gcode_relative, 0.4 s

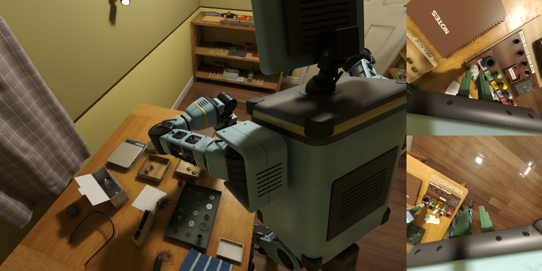R 438 -265 334, 0 0 -100, 1 -100 0, 23. L 407 88 97, 0 1 -100, 4 -100 -1, 16. Base. Camera -186 485 843, 62 -30 -72, -44 -90 0

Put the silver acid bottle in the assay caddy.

T2 G91 G1 X-1.7 Y-5.4 Z-4.3 A0.0 B0.0 C0.0 S10.1
